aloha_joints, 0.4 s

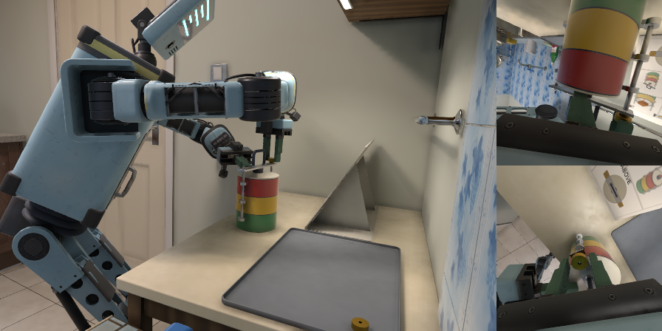R joints 120 23 -84 94 94 -98 -140, 503 -75 206, -1 -1 -100, 53 -85 0, 34. L joints 94 34 -89 121 -151 16 -141, 422 -86 177, 22 -95 -23, 97 23 0, 0. Torso joints 403. Base. Camera 192 -1082 346, 23 96 -16, 97 -22 4
[1.636, 0.600, -1.561, 2.117, -2.635, 0.282, -2.458, 0.00, 2.093, 0.398, -1.466, 1.641, 1.637, -1.703, -2.447, 0.31, 0.403, 0.000, 0.000, 0.000]

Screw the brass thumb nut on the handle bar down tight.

[1.644, 0.596, -1.577, 2.109, -2.625, 0.295, -2.458, 0.00, 2.089, 0.396, -1.461, 1.639, 1.631, -1.707, -2.544, 0.31, 0.403, 0.000, 0.000, 0.000]
